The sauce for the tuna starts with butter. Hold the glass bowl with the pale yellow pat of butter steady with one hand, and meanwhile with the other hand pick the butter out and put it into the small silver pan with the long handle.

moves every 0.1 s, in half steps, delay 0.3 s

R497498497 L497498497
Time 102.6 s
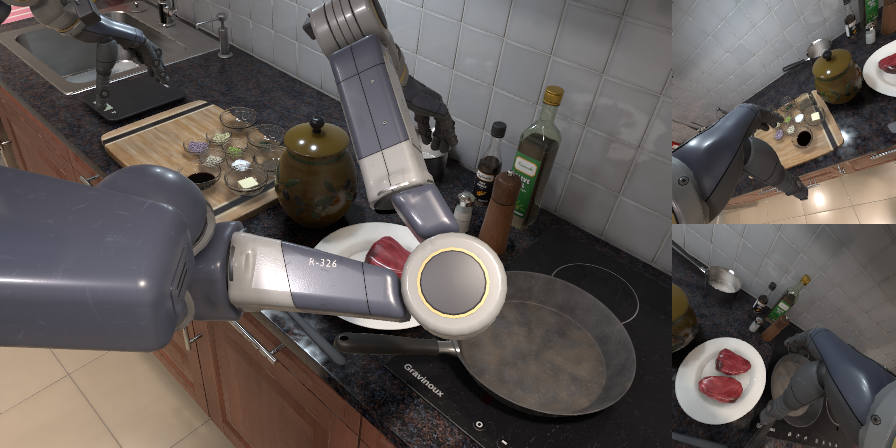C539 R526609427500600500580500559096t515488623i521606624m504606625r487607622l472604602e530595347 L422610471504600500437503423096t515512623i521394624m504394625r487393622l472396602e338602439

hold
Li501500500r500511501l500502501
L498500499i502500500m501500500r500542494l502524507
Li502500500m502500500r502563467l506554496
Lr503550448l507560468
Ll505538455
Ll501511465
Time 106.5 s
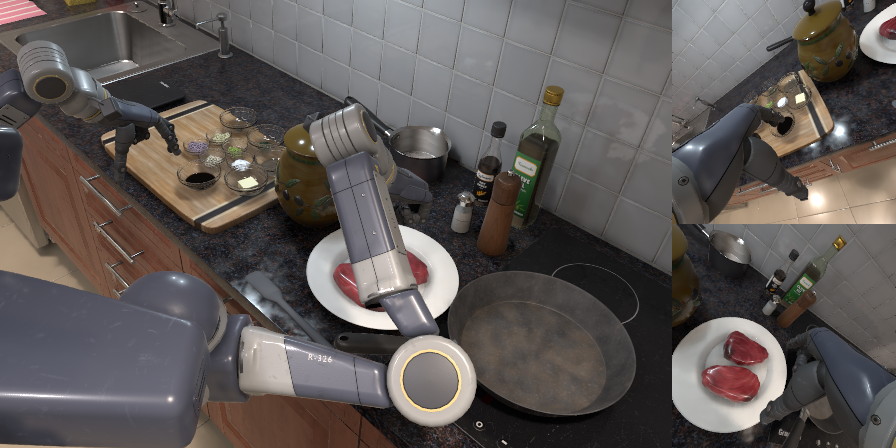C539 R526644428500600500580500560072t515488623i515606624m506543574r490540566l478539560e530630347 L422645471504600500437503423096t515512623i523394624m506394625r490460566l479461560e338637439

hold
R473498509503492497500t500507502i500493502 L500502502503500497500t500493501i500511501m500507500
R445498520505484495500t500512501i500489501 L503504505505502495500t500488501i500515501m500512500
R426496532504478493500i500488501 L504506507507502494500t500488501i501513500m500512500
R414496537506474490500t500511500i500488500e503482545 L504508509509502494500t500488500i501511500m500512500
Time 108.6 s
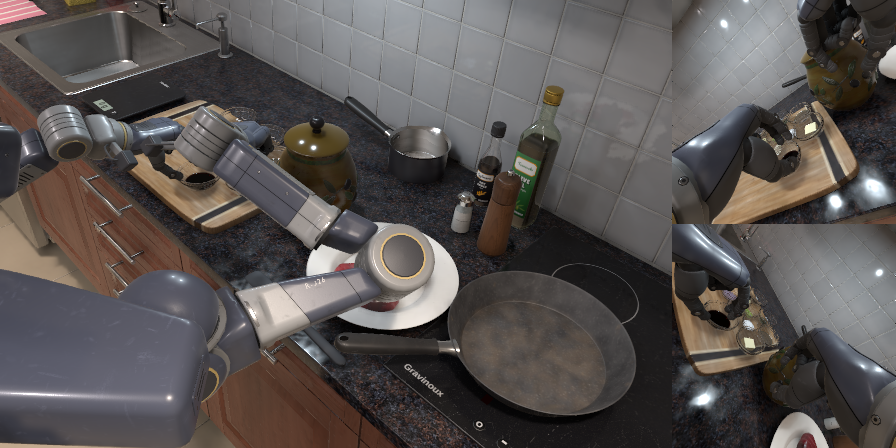C539 R465646468516594530499470595018t515524624i515570625m506544574r490540566l479539560e523636397 L437657485532589531438545436025t515474624i524433625m507433625r490460566l479461560e335659436

R491516554510468489500 L525516508510502491500
R491516552510468491500e495530505 L523516509508502492500
R492516548508470492500e495520505 L520514507507502494500
R493512543506472492500 L516512504507502494500
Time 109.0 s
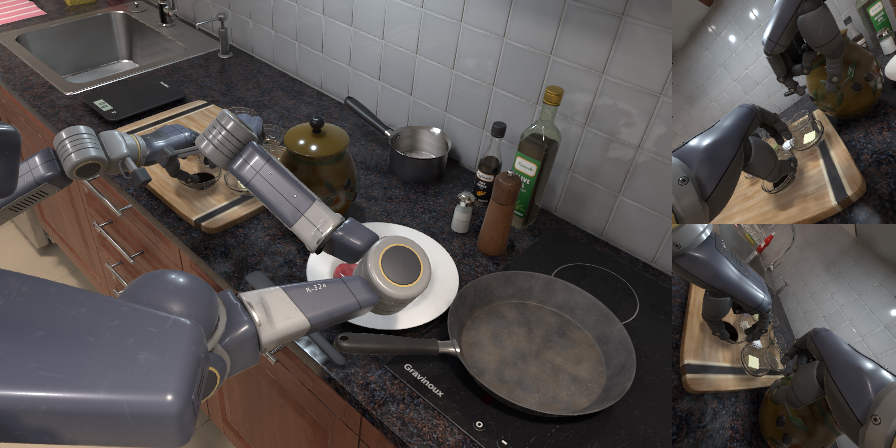C539 R463649479515591538476467591019t515523624i515571625m506544574r490540566l479539560e523642397 L442660487539585537440553440026t515474624i524433625m507433625r490460566l479461560e337664435

R493510537506478492500 L513508503507502494500
R494508526505484495500 L511508501
R495504514503490497500 L504502499501500498500
L500498498
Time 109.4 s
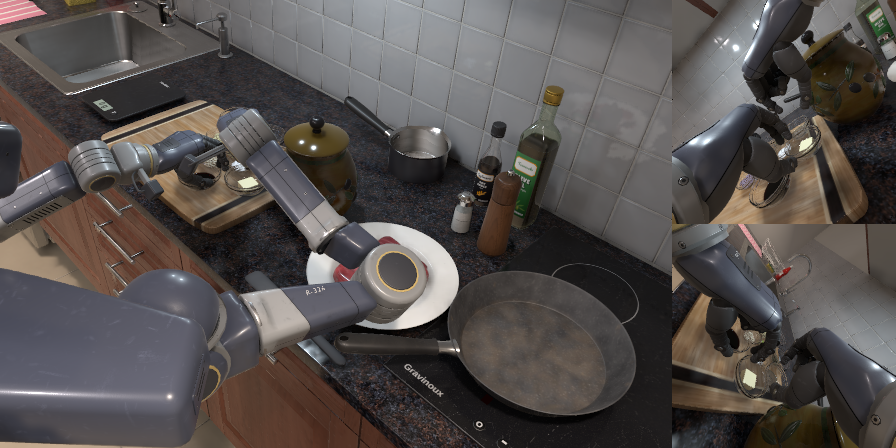C539 R461653491512588546453464581019t515523624i515571625m506544574r490540566l479539560e522646399 L447663490543580541442560445026t515474624i524433625m507433625r490460566l479461560e340669434

hold
hold
hold
hold
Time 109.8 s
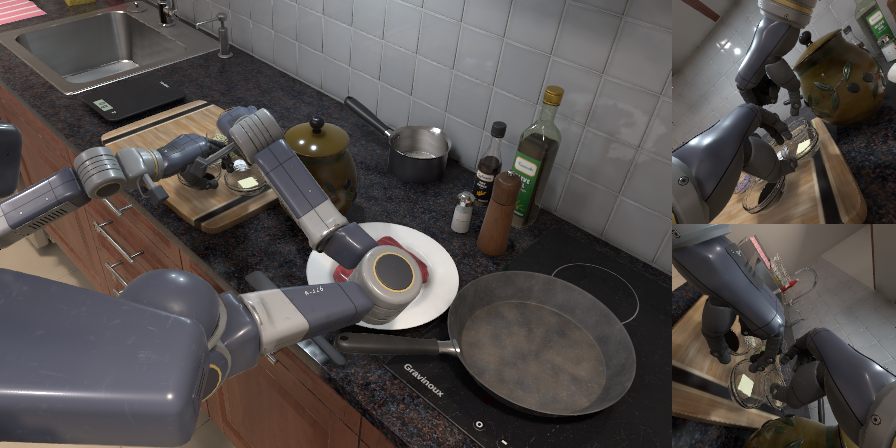C539 R461654496510587549446464576019t515523624i515571625m506544574r490540566l479539560e521648400 L449665490545579542443561446026t515474624i524433625m507433625r490460566l479461560e341670433

R497498497 L497498497
R497496495
L495498497
Le497494503
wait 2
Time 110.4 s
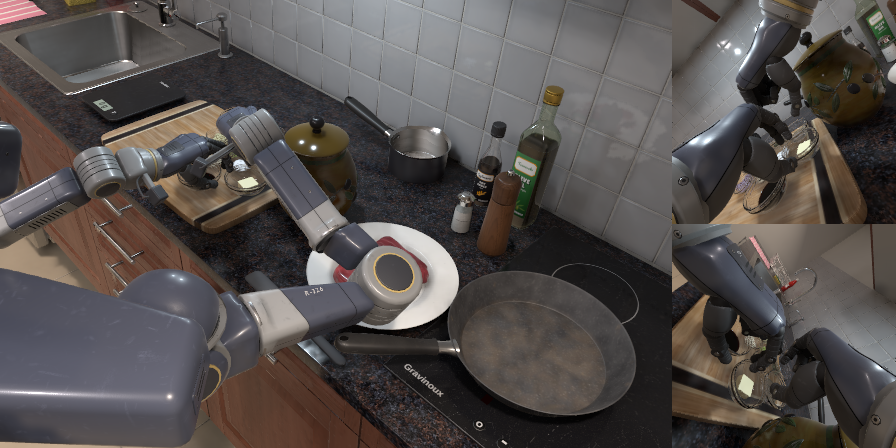C539 R461654495510587549446464576019t515523624i515571625m506544574r490540566l479539560e521648400 L449664490545579542443562446026t515474624i524433625m507433625r490460566l479461560e341670433

R499502502494500500500 L502504501
R498506507487502497500 L507510504
R499510511481502497500 L510514506
R499514513476500496500 L509518510
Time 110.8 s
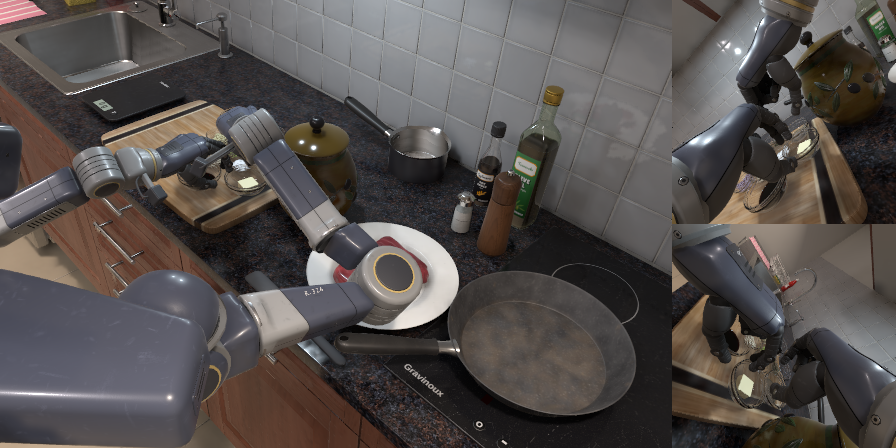C539 R461654495510587549446464576019t515523624i515571625m506544574r490540566l479539560e521648400 L449664490545579542443561446026t515474624i524433625m507433625r490460566l479461560e340670434

R500516515474500494500 L509520510
R500514516472502495500e473468538 L510522508t500495500i500504500m500504500e506504499
R499512513474502496500e472470534 L507520504i500505500m500505500e508506498
R497510511478502495500 L503518503t500495500i500505500m500505500
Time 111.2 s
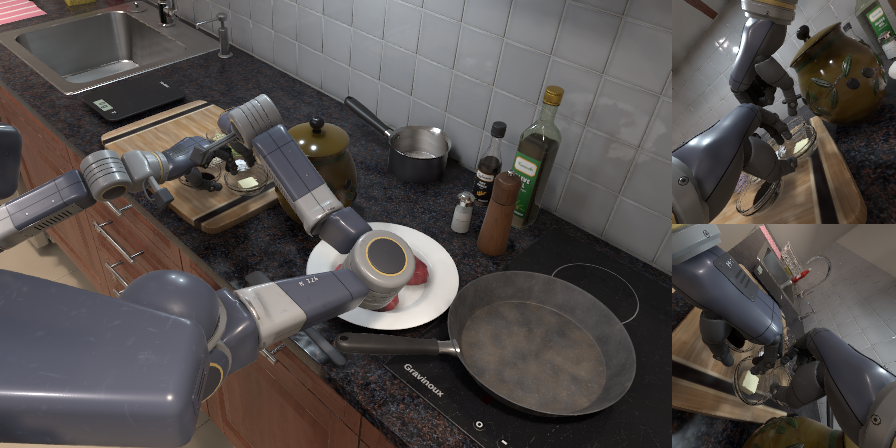C539 R461657497512592536446476580019t515523624i515571625m506544574r490540566l479539560e518644405 L451668492545579542443561446026t515474624i524433625m507433625r490460566l479461560e342671434

R498510509484500496500 L500512502t500496499i500502499m500502499l500500499
R500508506489500497500 L500508500t500499500i500502500m500501500l499500500
L500504498i500501500l499500500
R498498499498500500500 Ll500500501
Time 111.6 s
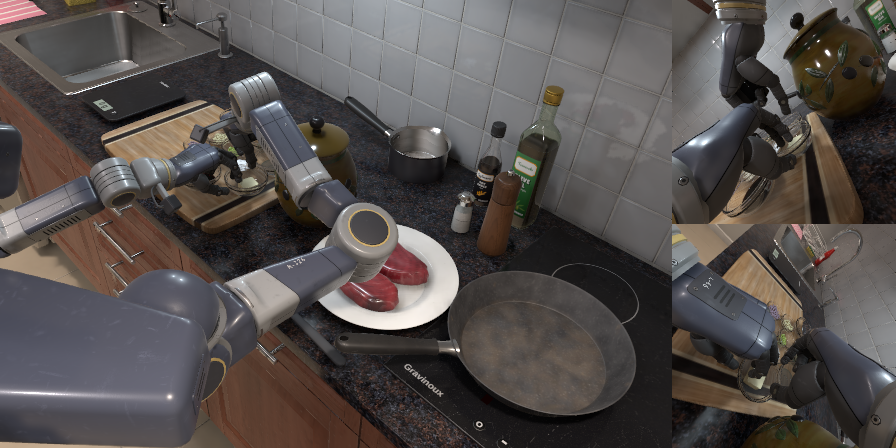C539 R461661500516597515446496584019t515523624i515571625m506544574r490540566l479539560e511638413 L453673494545579542443561446016t515468624i524438625m507438625r490460566l479461560e344673433

Ll501500500
Lt500495500i500504500m500505500
hold
Lt500495500i500505500m500506500
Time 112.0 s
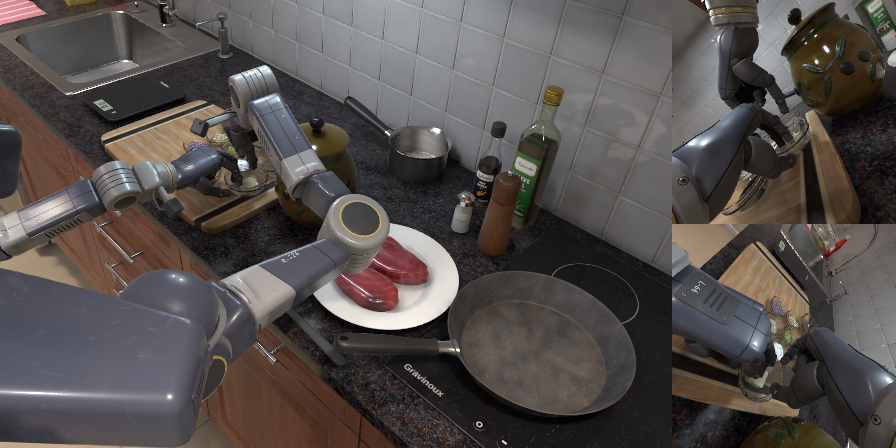C539 R461662501517598511446500584019t515523624i515571625m506544574r490540566l479539560e510637415 L453674494545579542443561446014t515468624i524439625m507438625r490460566l478461560e344673433

Lt500495500i500505500m500506500
Lt500497500i500505500m500506500
Lt500500499i500505500m500501499
Lt500494498i499501499m499502498
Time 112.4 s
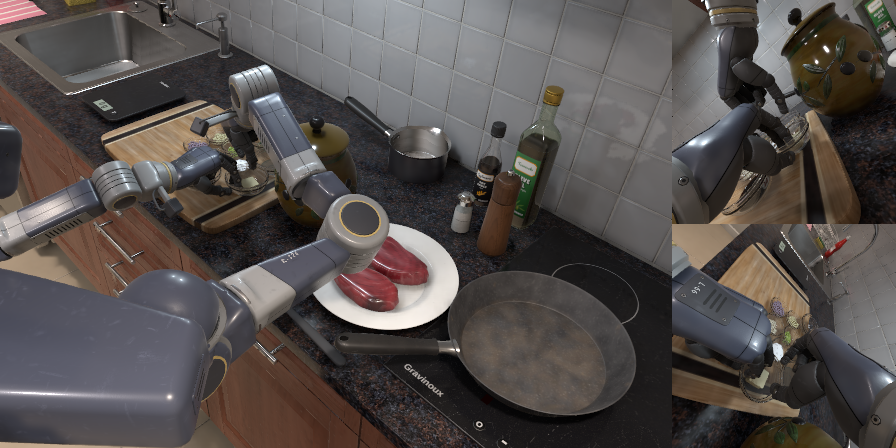C539 R461662501517598511446500584019t515523624i515571625m506544574r490540566l479539560e510637415 L453674494545579542443561446006t515464625i524443625m507443626r490460566l479461560e344673433

Lt500491497i499501499m499503498r500500497l500500498
Lt501492498i499500499m500503499
Lt501494498r500500497l501500497
Li500502499r500499498
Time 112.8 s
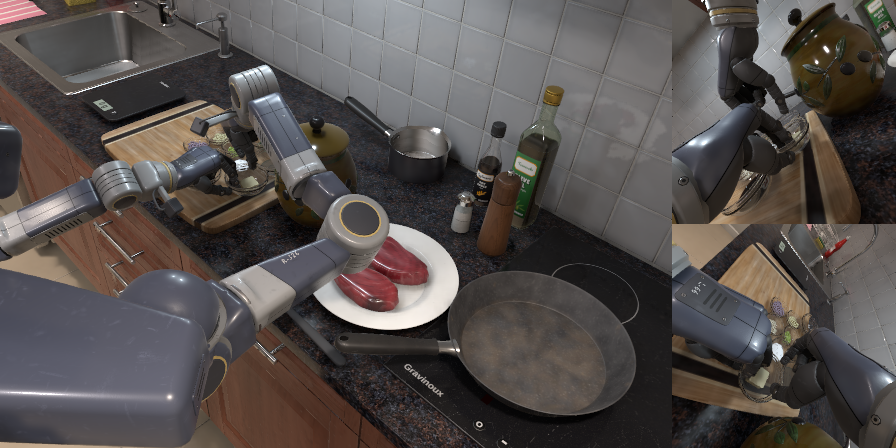C539 R461662501517598511446500584019t515523624i515571625m506544574r490540566l479539560e510637415 L453674494545579542443561446002t515464625i524447626m506446625r490460566l479461560e344673433

Lt500495499r500499498l500499498
hold
R498506499
R500520498
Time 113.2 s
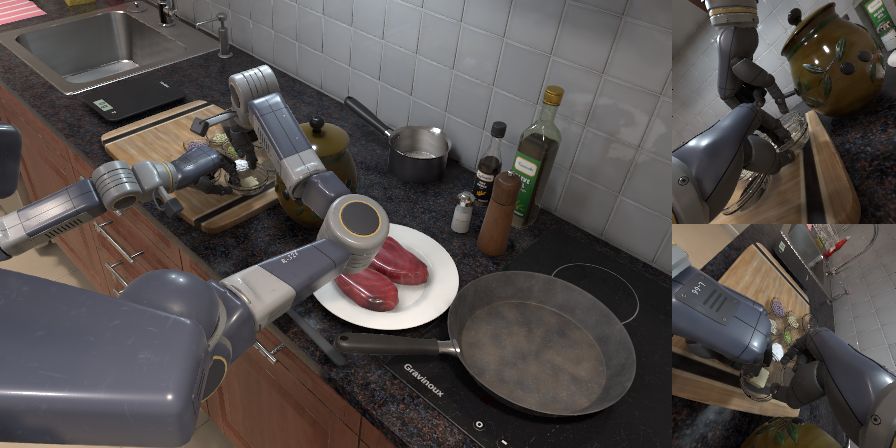C539 R461662501517598511446500584019t515523624i515571625m506544574r490540566l479539560e510637415 L453674494545579542443561446002t515462624i523445625m507446626r490460562l479461557e344673433

R499532496
R497538497
R498536499
R500530498e503510497
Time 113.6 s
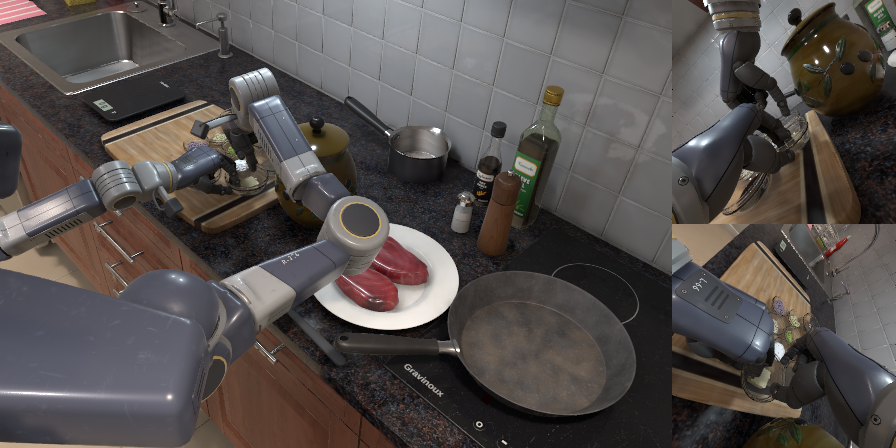C539 R461664501517598511446500584019t515523624i515571625m506544574r490540566l479539560e511639414 L453674494545579542443561446002t515462625i524446625m507446626r490459561l479460555e344673433

R500522498e501508498
R498518499
R497516497t500504500i500496500
R497514497
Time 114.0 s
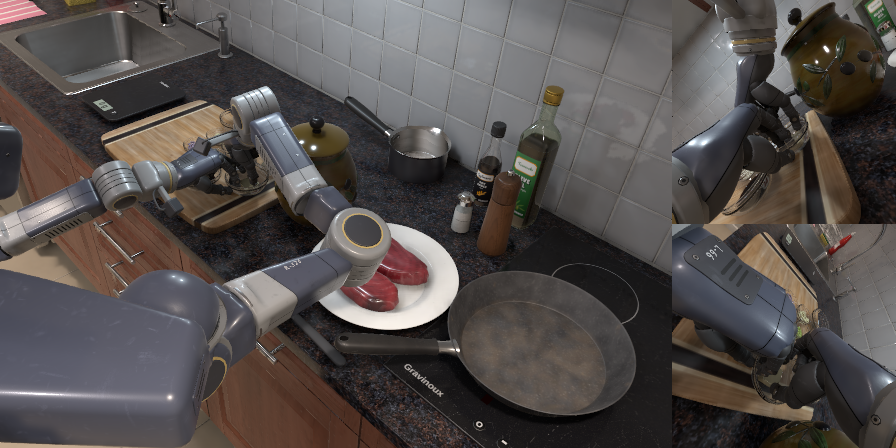C539 R462673501517598511446500584019t515523624i515571625m506544574r490540566l479539560e512643413 L453674494545579542443561446002t515462625i524446625m507446626r490459561l479460555e344673433

R500508498t500504500i499496500
R500508498t501504500i500495500
R500508498t501500500i500494500
Ri501493500
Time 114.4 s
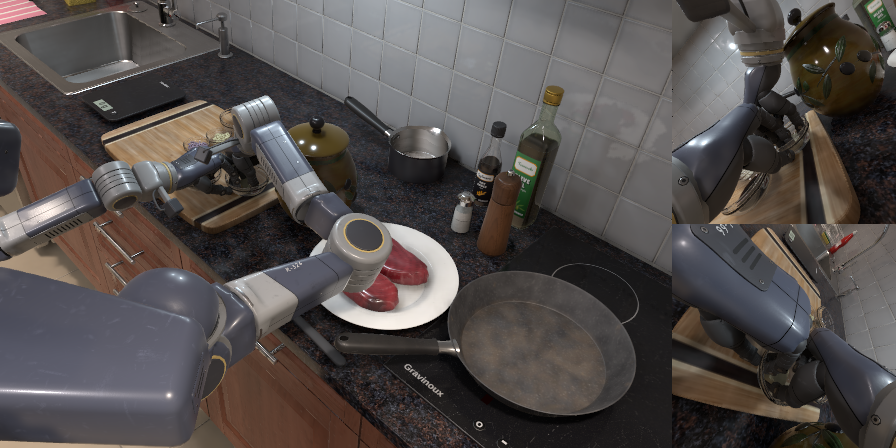C539 R461675501517598511446499584017t515525624i515570626m506543574r490540566l479539560e512645413 L453674494545579542443561446002t515462625i524446625m507446626r490459561l479460555e344673433

Rt501502500i501496499m500500499r500500499l500500499
Rt501503500i501496499
Ri500496499m500500498r500500498
Rl500500499
hold
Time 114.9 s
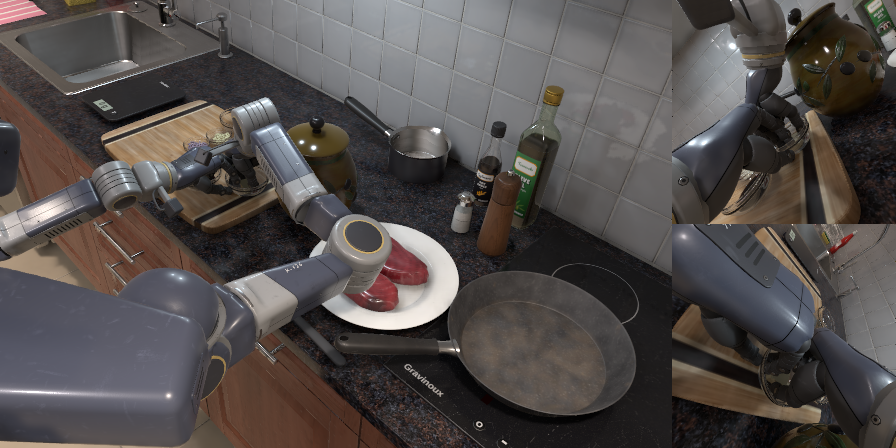C539 R461676501517598512446499584016t514525624i515568626m506544574r490540566l479539560e512645413 L453674494545579542443561446002t515462625i524446625m507446626r490459561l479460555e344673433

hold
R500494498
R500484498 Lt501494498m499504498r500499499l500500499
R498468500
R499456504
R501450512504500499500 Lt500494498
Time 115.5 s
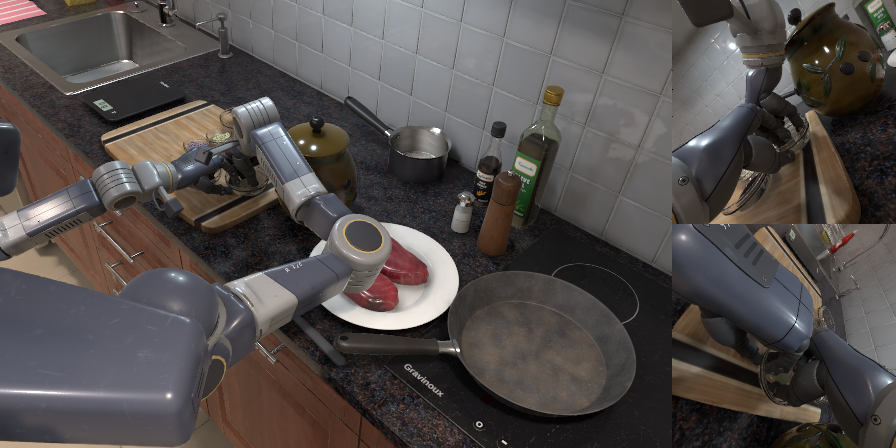C539 R462676501517598511446500584016t515525625i515568626m506544572r490540564l479539558e512645413 L453674494545579542443561446002t515462625i524446625m507446626r490459561l478460555e344673433

R503448518508500498500e490472509
R503454520512500497500e493476506 L500500498
R503462518512500497500e493484506
R501478510508500498500
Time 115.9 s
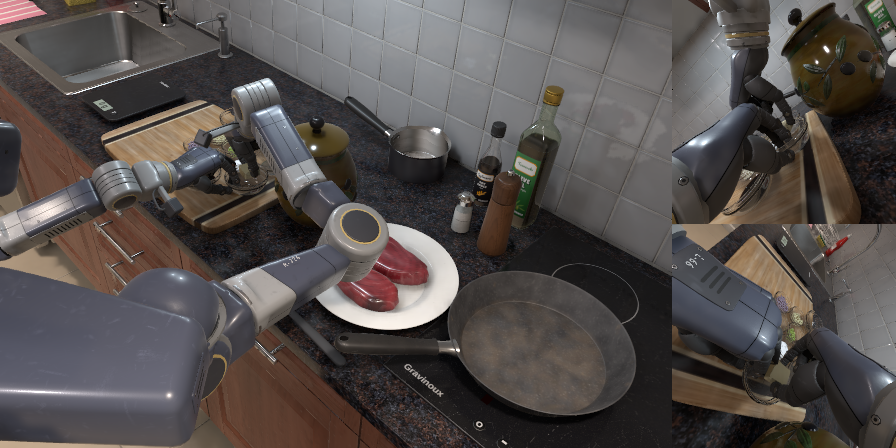C539 R462666504517598513446498584016t515525625i515567626m506543572r490540564l479539558e510641415 L453674494545579542443561446002t515462625i524445625m506446626r490458560l478460555e344673433

R500492502
hold
hold
R508482516503504503500
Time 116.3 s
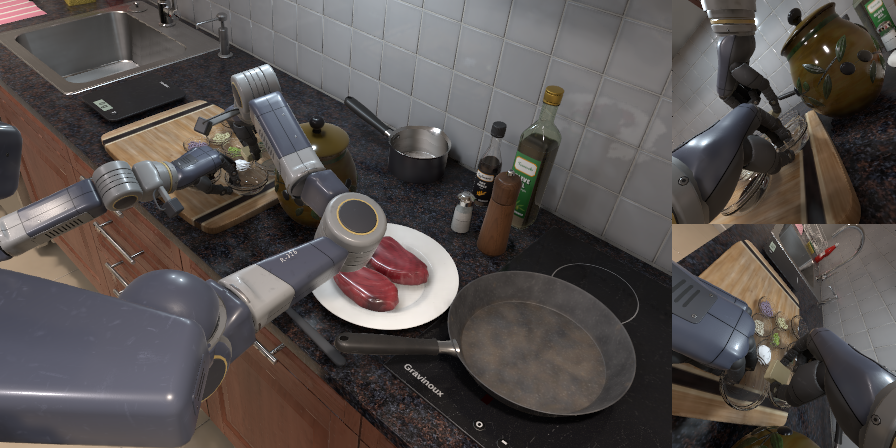C539 R463660507519596519446494584015t515525625i515567626m506543572r490540564l479539558e509637415 L453674494545579542443561446001t515462624i524446625m506446626r490458560l478460555e345673433

R518462537508508508500
R524448552509512512500
R530442560510514514500
R539438562512516513500
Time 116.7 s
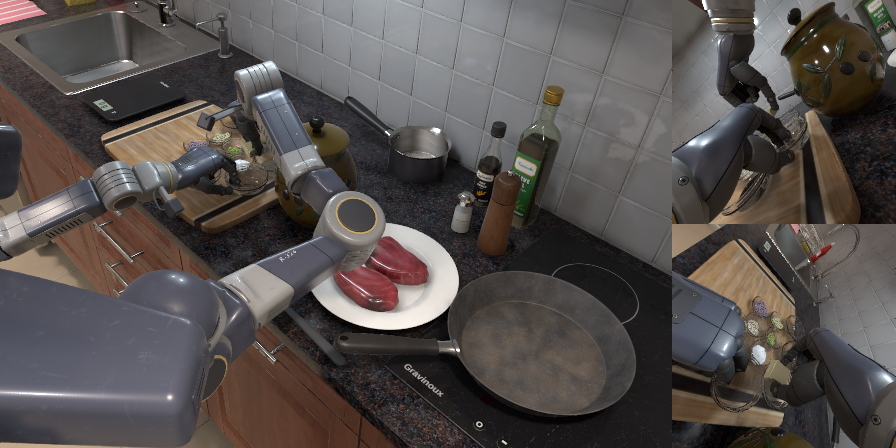C539 R465656512517596522449490585015t515525625i515567626m506543572r490540564l479539558e508636417 L453674494545579542443561446001t515462624i524446625m506446626r490458560l478460555e345673433

R550440557514516513500e473472517
R566450547515518511500
R581460535514520507500
R592474520511520503500
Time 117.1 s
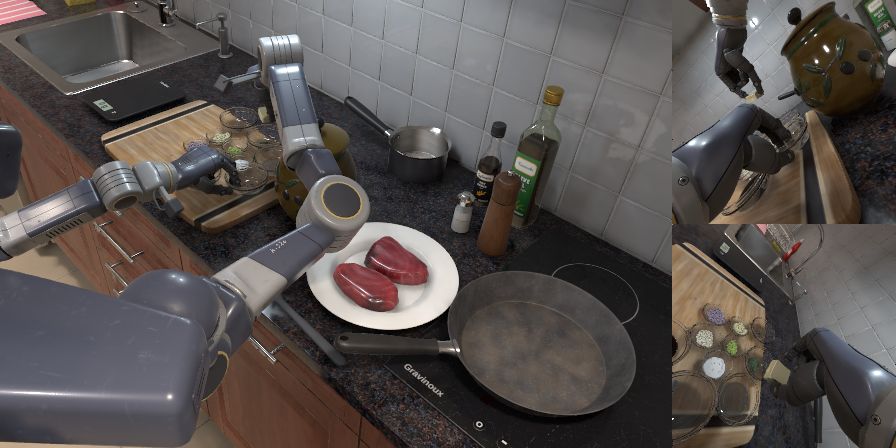C539 R472645524510596527459479589015t515525625i515567626m506543572r490540564l479539558e503633421 L453674494545579542443561446001t515462624i524446625m506446626r490458560l478460555e345673433

R596486510508520500500
R598492504508520500500
R598494502508520500500
R599500499509522502500e512498489
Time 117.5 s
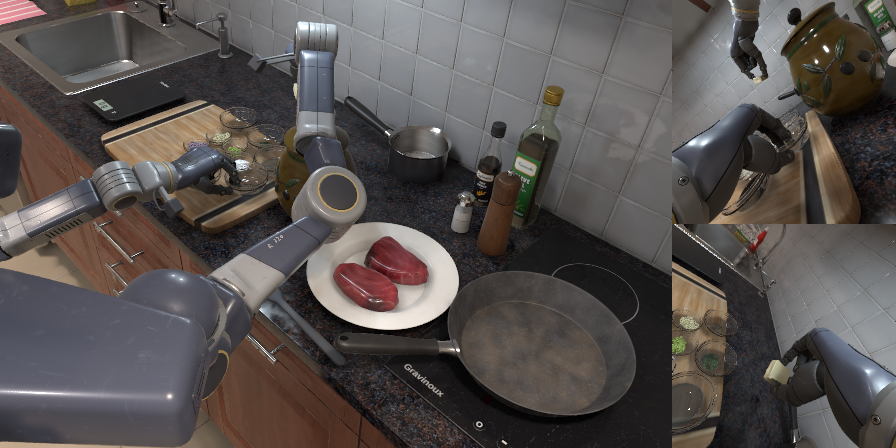C539 R492637532509594534474470592015t515525625i515567626m506543572r490540564l479539558e501629421 L453674494545579542443561446001t515462624i524446625m506446626r490458560l478460555e345673433

R598506497511524503500
R594514494514528507500
R587524494515530511500
R579530494516528513500
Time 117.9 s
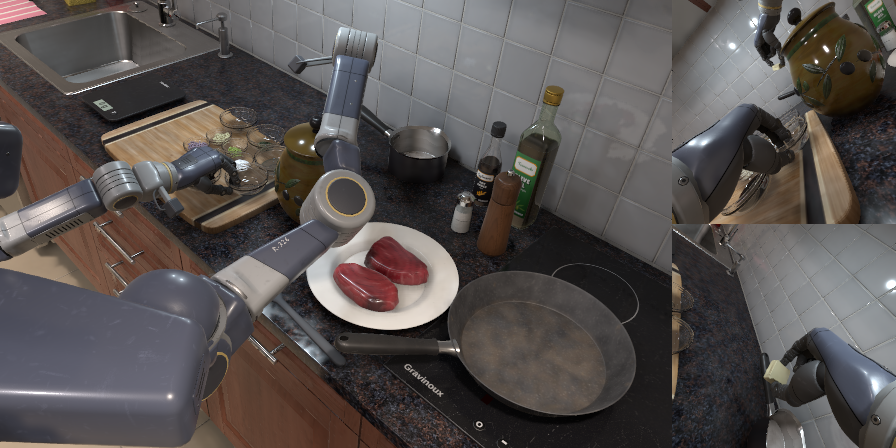C539 R515637533514592538490464593015t515525625i515567626m506543572r490540564l479539558e504629419 L453674494545579542443561446001t515462624i524446625m506446626r490458560l478460555e345673433

R570536492514528515500
R564538492516528514500 Lt500495499m500503499
R558538491516526514500e515526488
R551538491514524515500e512522489
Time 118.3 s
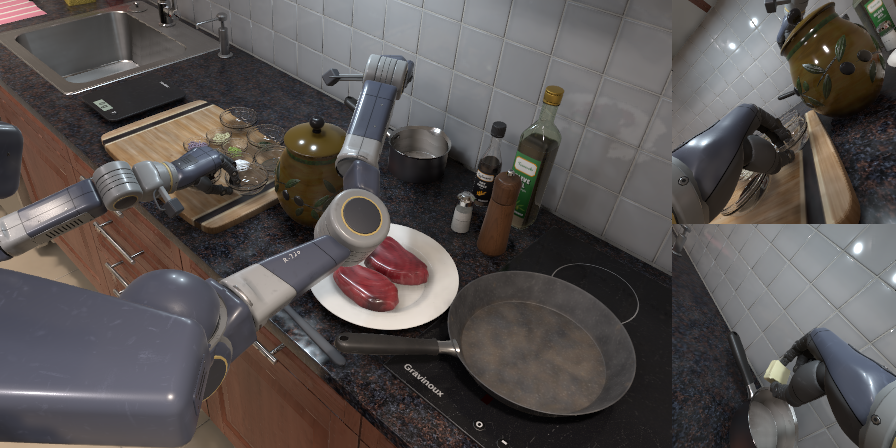C539 R536644532514588545517453587015t515525625i515567626m506543572r490540564l479539558e511636414 L454674494545579542443561446001t515462624i524446625m506446626r490458560l478460555e344673433

R547534492514524515500
R535526493511518512500
R525518494508514506500
R511506495505508503500
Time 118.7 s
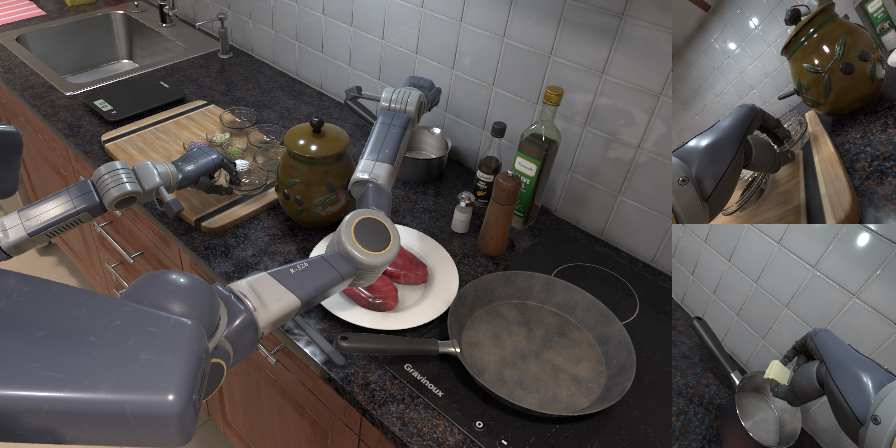C539 R548652532514585551536447577015t515525625i515567626m506543572r490540564l479539558e514641411 L454674494545579542443561446002t515462625i524446625m506446626r490458560l478460555e344673433

R501500496
hold
hold
hold
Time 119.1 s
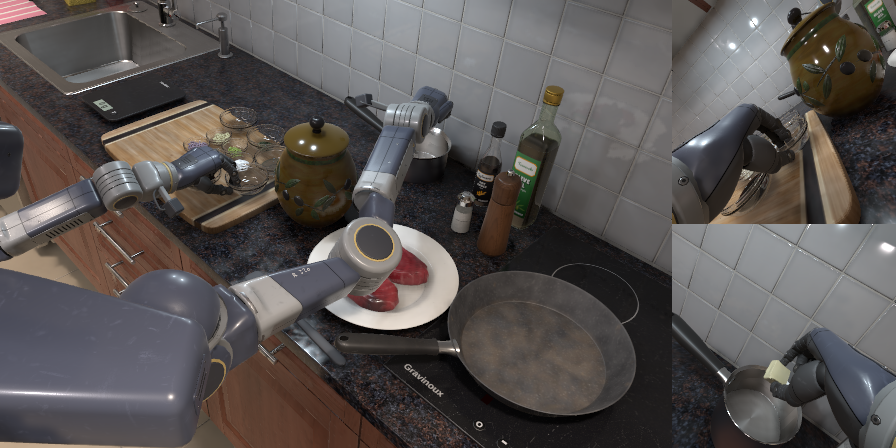C539 R553656531514583555545446571015t515525625i515567626m506543572r490540564l479539558e515644410 L454674494545579542443561446002t515462625i524446625m506446626r490458560l478460555e344673433

hold
R495496497
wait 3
R499514502
R500536508
R503554512
R503562514 L498498499
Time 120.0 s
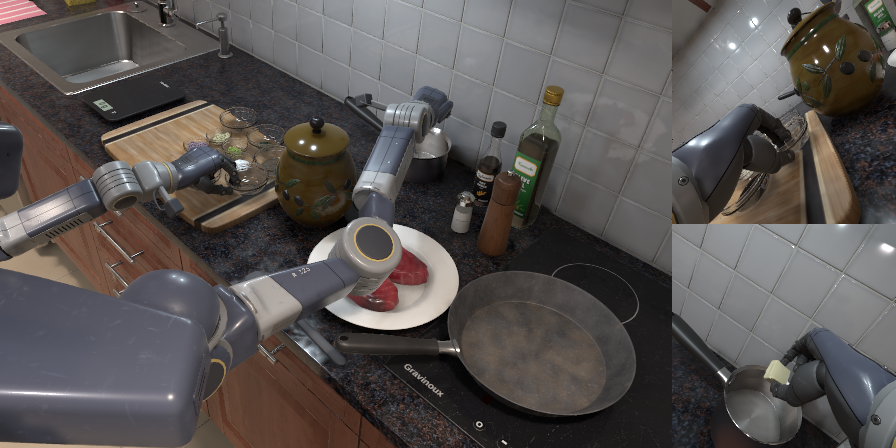C539 R553655531514583554545446571015t515525625i515567626m506543572r490540564l479539558e515644410 L453674494545579542443561446002t515462625i524446625m506446626r490458560l478460555e344673433

R501562512
R500554508
R499540502
R498528499
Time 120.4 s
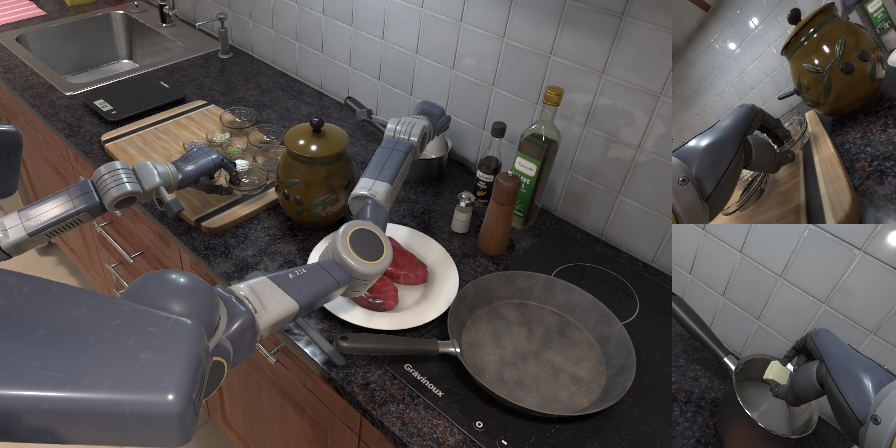C539 R554667534514583554545446571015t515525625i515567626m506543572r490540564l479539558e511649414 L453674494545579542443561446002t515462625i524446625m506446626r490458560l478460555e344673433

R497512497
hold
hold
hold
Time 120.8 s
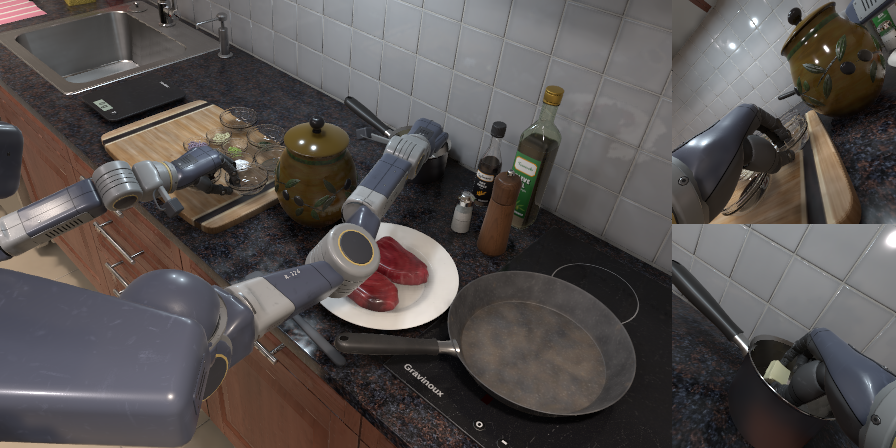C539 R554677536514583554545446571015t515525625i515567626m506543572r490540564l479539558e507652417 L453674494545579542443561446002t515462625i524446625m506446626r490458560l478460555e344673433

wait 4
Ri500498499 Lt500497499i500501500m500502499
Rt500498500i500503500m500500501r500500501 Lt500501500i500501500m500501500
Rt500494500i500508500m500500502l500500501 Lt500502500i500499500m500498500
R495496495t500493500i500509500r500500501 Lt500503500i500497500m500497500
